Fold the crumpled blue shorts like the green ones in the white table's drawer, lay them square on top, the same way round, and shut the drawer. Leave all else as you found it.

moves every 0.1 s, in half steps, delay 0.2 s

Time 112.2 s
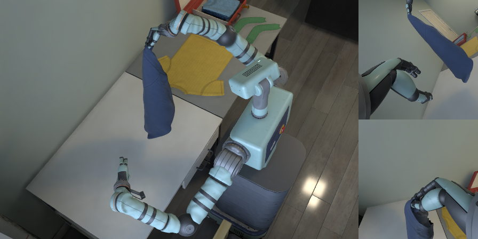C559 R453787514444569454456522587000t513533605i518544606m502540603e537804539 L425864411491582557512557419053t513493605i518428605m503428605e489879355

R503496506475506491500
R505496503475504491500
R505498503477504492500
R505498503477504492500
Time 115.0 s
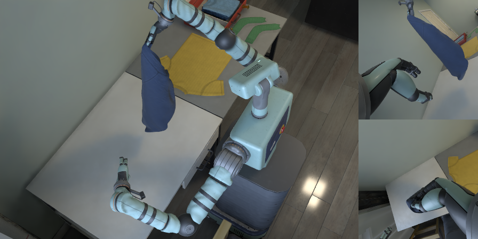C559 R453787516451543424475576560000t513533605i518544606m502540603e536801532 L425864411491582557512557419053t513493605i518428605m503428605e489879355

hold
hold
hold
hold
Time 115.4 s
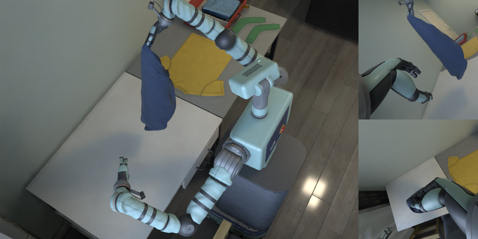C559 R453787516451543424475576560000t513533605i518544606m502540603e536801532 L425864411491582557512557419053t513493605i518428605m503428605e489879355

hold
hold
hold
hold
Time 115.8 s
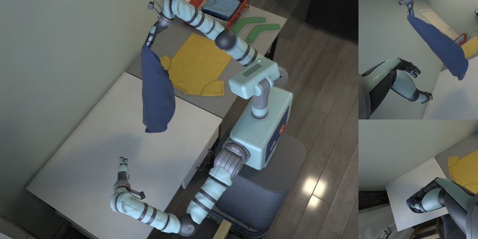C559 R453787516451543424475576560000t513533605i518544606m502540603e536801532 L425864411491582557512557419053t513493605i518428605m503428605e489879355

hold
hold
hold
hold
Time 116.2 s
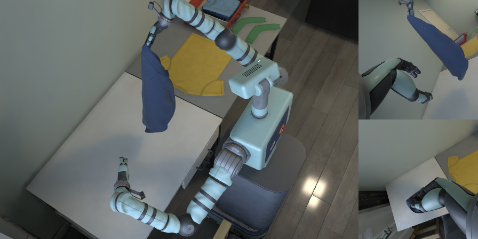C559 R453787516451543424475576560000t513533605i518544606m502540603e536801532 L425864411491582557512557419053t513493605i518428605m503428605e489879355

hold
hold
hold
hold
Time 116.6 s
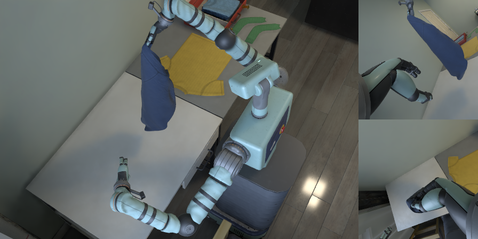C559 R453787516451543424475576560000t513533605i518544606m502540603e536801532 L425864411491582557512557419053t513493605i518428605m503428605e489879355

hold
hold
hold
hold
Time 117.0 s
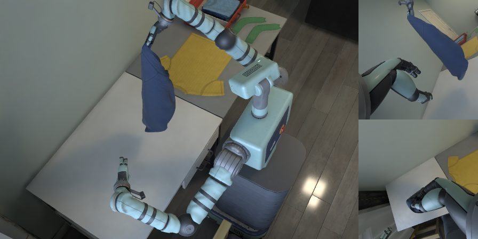C559 R453787516451543424475576560000t513533605i518544606m502540603e536801532 L425864411491582557512557419053t513493605i518428605m503428605e489879355

hold
R506496501504502502500
R507496499510502503500
R509496500517502507500
R509496500522502510500
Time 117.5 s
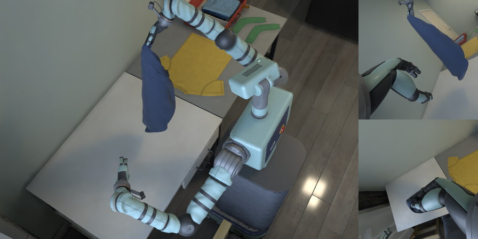C559 R453787516450544426475575562000t513533605i518544606m502540603e536801533 L425864411491582557512557419053t513493605i518428605m503428605e489879355

R508496502522502510500
R508494502522500510500
R507496499523500508500
R507496499523502508500
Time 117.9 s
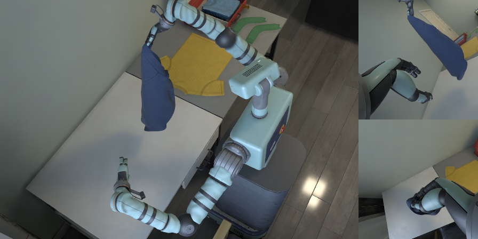C559 R453787516446553435472562573000t513533605i518544606m502540603e536803537 L425864411491582557512557419053t513493605i518428605m503428605e489879355

R507496499524502510500
R509494500524502510500
R508494502522502510500
R506496501522502510500
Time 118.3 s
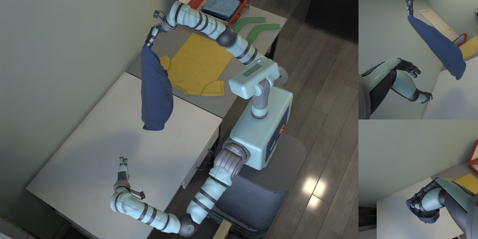C559 R453788516441560446469545584000t513533605i518544606m502540603e537803539 L425864411491582557512557419053t513493605i518428605m503428605e489879355

R507496499525502509500
R507494499525502509500
R507494499522502510500m502493496
R507496499522502510500
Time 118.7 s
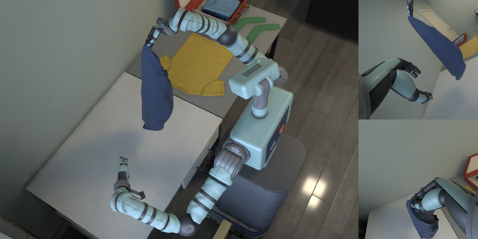C559 R454788516436565458468527591000t513533605i518544606m502540603e537803540 L425864411491582557512557419053t513493605i518428605m503428605e489879355

R509496500524502510500
R508496502525502509500
R506498501523502508500
R505496498523504508500
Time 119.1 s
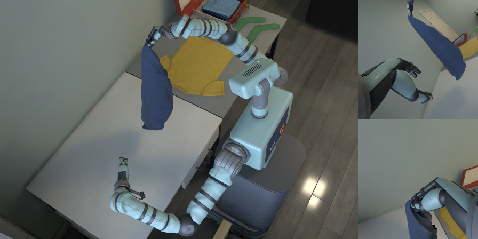C559 R454787517431566471468507594000t513533605i518544606m502540603e538804542 L425864411491582557512557419053t513493605i518428605m503428605e489879355

R505496498523506503500
R507496499524506502500i497475486
R507496499524506502500
R507496499524506502500
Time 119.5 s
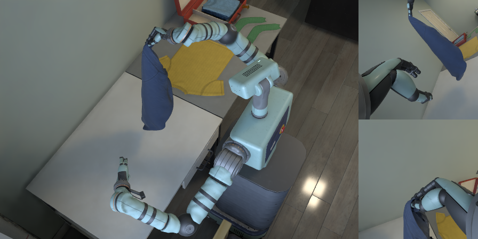C559 R454788517428568486471489595000t513534605i518544606m502540603e538804542 L425864411491582557512557419053t513493605i518428605m503428605e489879355

R507496499524506502500
R505496498524506502500
R505496498524506502500
R505496498524506502500
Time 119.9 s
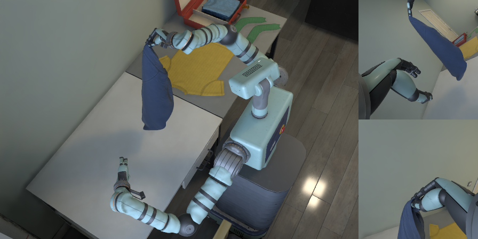C559 R455788517427568502475471592000t513534605i518545606m502540603e538803540 L425864411491582557512557419053t513493605i518428605m503428605e489879355

R505496498526506502500
R507496499526506502500
R507498499524506502500
R504498500524506502500
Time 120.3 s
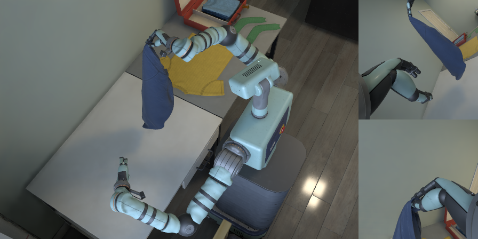C559 R455787517427566519480453586000t513534605i518545606m502540603e537803538 L425864411491582557512557419053t513493605i518428605m503428605e489879355

R504496500524506502500
R507496499525506500500
R507498499525506500500
R505498498524506502500
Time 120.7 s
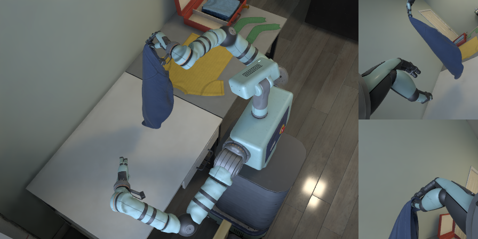C559 R455787517428560534484438576000t513534605i518545606m502540603e537803537 L425864411491582557512557419053t513493605i518428605m503428605e489879355

R505498498524506502500
R504498500524506502500
R504498500524506502500
R505498498524506502500
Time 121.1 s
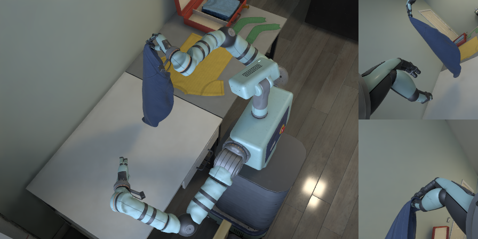C559 R455787517429553546487426566000t513534605i518545606m502540603e536803537 L425864411491582557512557419053t513493605i518428605m503428605e489879355

R506500501524506502500
R506500501524506502500
R504498500524508497500
R504496500523508492500
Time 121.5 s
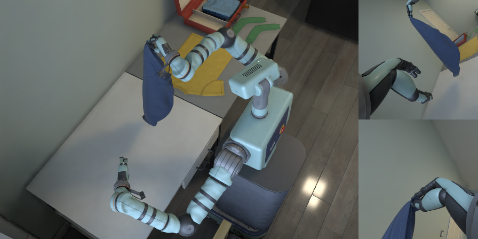C559 R455788518431541560491413549000t513534605i518545606m502540603e535804537 L425864411491582557512557419053t513493605i518428605m503428605e489879355

R504496500520508488500
R504496500517508489500
R506496501513504493500
hold
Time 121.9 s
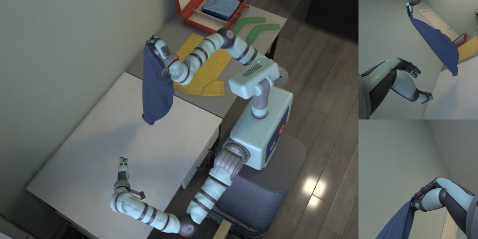C559 R455788518438535570487407535000t513535605i518545606m502540603e535803535 L425864411491582557512557419053t513493605i518428605m503428605e489879355

R506496501500500500500
hold
R504496500
hold
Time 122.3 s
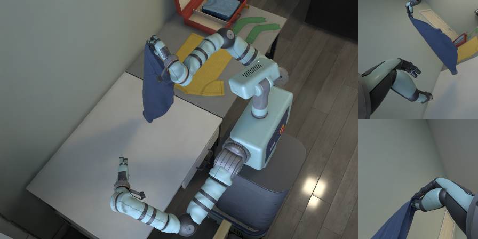C559 R455788518440534572485406531000t513535604i518545606m502540603e535803535 L425864411491582557512557419053t513493605i518428605m503428605e489879355

hold
R504496500509504496500e502494492
R504498500517508489500
R504498500520508488500
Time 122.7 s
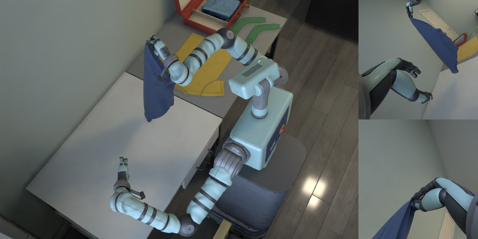C559 R455788518440533573485406531000t513535604i518545606m502540603e536803535 L425864411491582557512557419053t513493605i518428605m503428605e489879355

R504498500520508488500
R504498500520508488500
R504498500520508488500
R504498500520508488500
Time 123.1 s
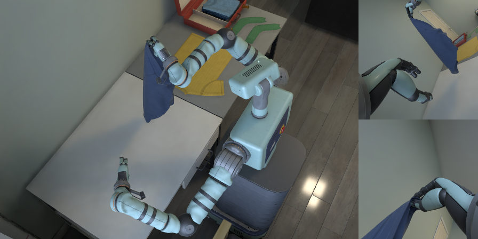C559 R455788518448527581477404517000t513535604i518545606m502540603e536802533 L425864411491582557512557419053t513493605i518428605m503428605e489879355

R504498500521508486500e505492491
R504498500523508487500
R506496501520508488500
R505498503520508488500
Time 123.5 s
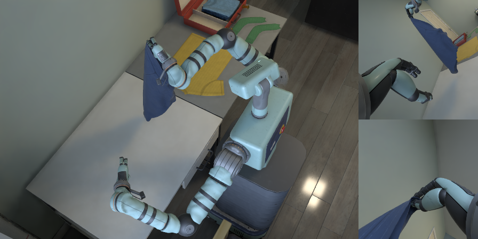C559 R455788518455520587469405506000t513535604i518545606m502540603e536801532 L425864411491582557512557419053t513493605i518428605m503428605e489879355

R504498502520508488500
R504498500520508488500
R504498500520508488500e505492491
R504498500520508488500
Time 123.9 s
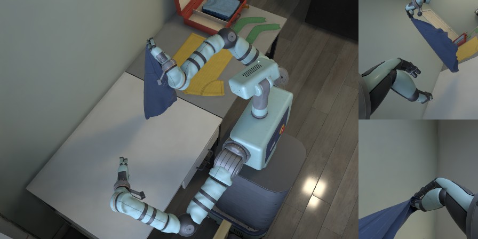C559 R456788519463508592459409491000t513535604i518545606m502540603e537799532 L425864411491582557512557419053t513493605i518428605m503428605e489879355

R506498501520508488500
R505498503520508488500
R504498502521508486500
R504498502521508486500
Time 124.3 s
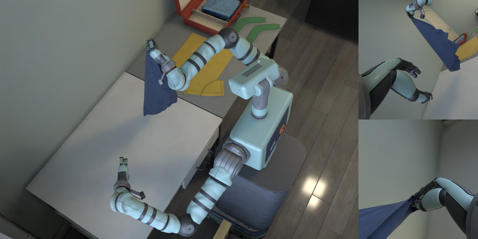C559 R456788519469496595450416480000t513535604i518545606m502540603e538798531 L425864411491582557512557419053t513493605i518428605m503428605e489879355

R505498503520508488500e506492492
R505498503518508487500
R506498501513508484500
R506496501510510481500
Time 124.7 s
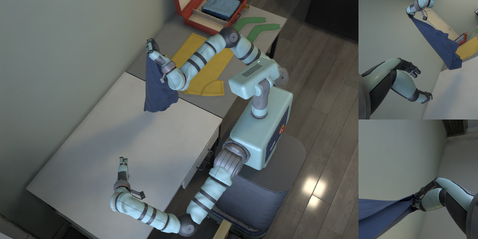C559 R456788519474484595440425471000t513535604i518545606m502540603e540796530 L425864411491582557512557419053t513493605i518428605m503428605e489880355

R504496502507510479500
R504496502505510478500
R505496503505512478500
R505496503505512478500
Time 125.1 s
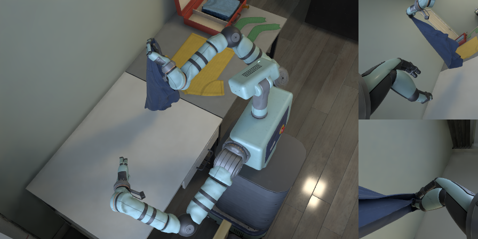C559 R456788519477481596429436471000t513535604i518545606m502540603e541795529 L425864411491582557512557419053t513493605i518428605m503428605e489879355

R504496500505510478500e505490487
R504496500505510478500
R506496501505510478500
R505498503505510478500
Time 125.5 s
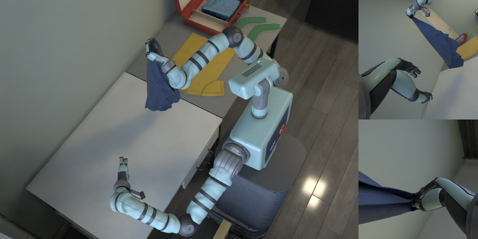C559 R456788520483481597416452475000t513535604i518545606m502540603e543792526 L425864411491582557512557419053t513493605i518428605m503428605e489879355

R504496502507510479500
R504496502507510479500
R505498503505512478500
R506496501505512478500
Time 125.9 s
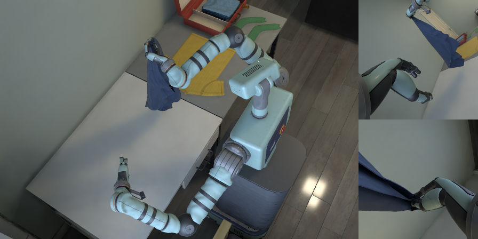C559 R456788520487479597407468481000t514536604i518545606m502540603e543791525 L425864411491582557512557419053t513493605i518428605m503428605e489879355

R504496500505510478500
R505496503505510478500
R505498503505512478500
R505498503507512479500
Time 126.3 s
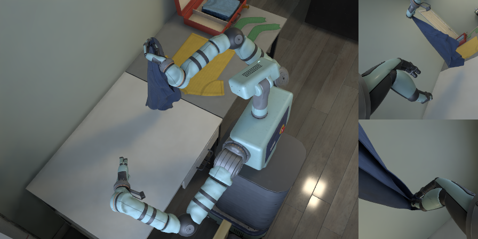C559 R457788520492477597402486488000t514536604i518545606m502540603e543791523 L425864411491582557512557419053t513493605i518428605m503428605e489879355

R504496502507510479500
R504496502505510478500
R505498503505510478500
R505498503505510478500
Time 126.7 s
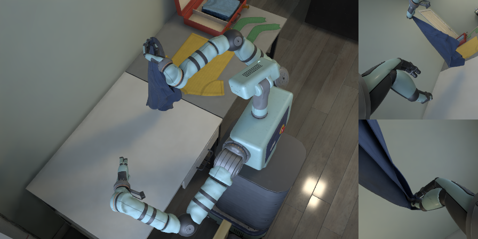C559 R457788520496473596400503496000t514536604i518545606m502540603e541792521 L425864411491582557512557419053t513493605i518428605m503428605e489879355

R505496503507512479500
R505496503505510482500
R506498501502506488500
R506496501501502494500
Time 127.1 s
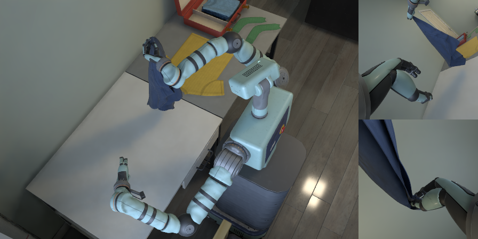C559 R457788521499470595402519505000t514536604i518545606m502540603e540793518 L425864411491582557512557419053t513493605i518428605m503428605e489879355

hold
hold
hold
hold
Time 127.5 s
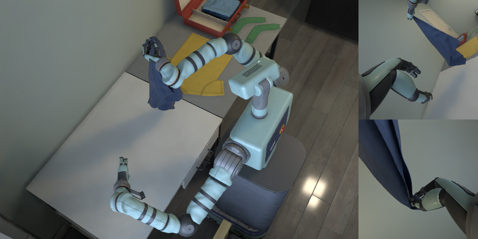C559 R457788521499469595403524507000t514536604i518545606m502540603e540793518 L425864411491582557512557419053t513493605i518428605m503428605e489879355

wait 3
L505496503t500501500i500499500m500499500
R500496504 L506496514499498502500t500504500i500497500m500496500
R494496506 L505498530497498505500i500497500
R490496510 L504498548495496509500
R486496513 L507498560494496511500
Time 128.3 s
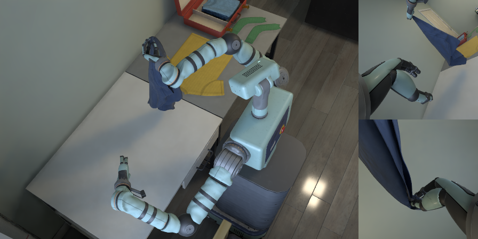C559 R456788521499469595403524507000t514536604i518545606m502540603e539794518 L425864414489582556512557418058t513496605i518426606m503425605e489880355

R485498515 L508498566494496511500
R486498513503500499500 L511498565494496511500
R487496511 L514496564493494512500
R487494511 L516496563493494512500
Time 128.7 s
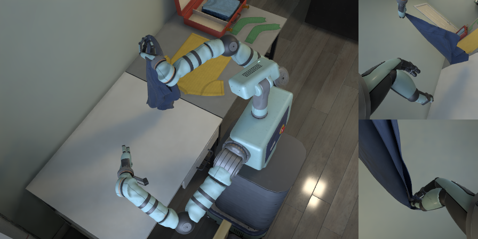C559 R452788524499469595403524507000t514536604i518545606m502540603e537797518 L426865428481584551510553416060t513497605i518425606m503424605e486882358

R490496510500500500500 L521496563493496512500
R491498509 L526496562493496512500
R494496508 L532496560493494512500e486502513
R496494507e494506490 L535496557493494512500
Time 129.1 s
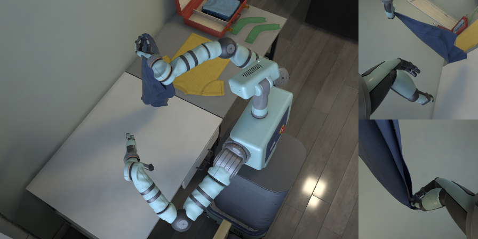C559 R448788526499469595403524507000t514536604i518545606m502540603e534799517 L429865442471584545509549413060t513497605i518425605m503424605e484881361

R496496507e496504491 L539496555492494514500
R497494505 L542494554492494516500
R497498505 L541494556492494514500
R499498506 L541494556492496514500
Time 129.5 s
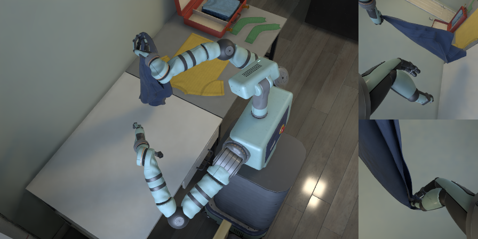C559 R446788527499469595403524507000t514536604i518545606m502540603e534800516 L436865454460584538509545411060t513497605i518425605m503424605e480879363

R499496506 L541494556492496514500e468484530
R497496505 L541494556492494514500e464484538
R499496506 L542492554492494516500e461482543
R500496504 L542492554490494515500e457482554
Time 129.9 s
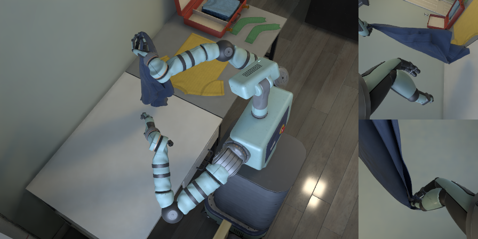C559 R444788529499469595403524507000t514536604i518545606m502540603e532801515 L444864466450581531508540409060t513497605i518425605m503424605e473874369

R501496503 L541492556491494513500
R503496504 L541492556492494514500
L541492556492496514500
R504496502 L541492556491496513500
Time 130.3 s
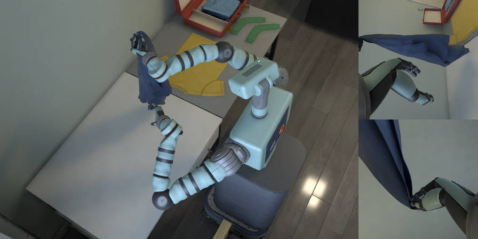C559 R443788529499469595403524507000t514536604i518545606m502540603e532802515 L452863478439576522509534406060t513497605i518425605m503424605e464869383

L539494555490494515500
L538494556491492518500e478488601
L537492558490492519500e486488608
L537490558488492518500
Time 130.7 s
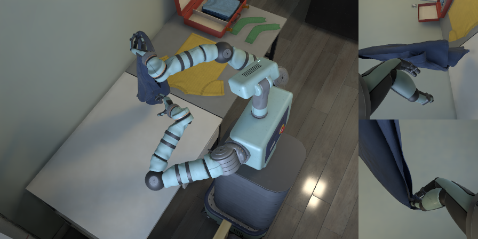C559 R443788529499469595403524507000t514536604i518545606m502540603e532803515 L459862490430570514510529405060t513497605i518425605m503424605e457865404

L534490559488492518500
L534490559488492518500
L533490558490492519500
L532490560490492519500
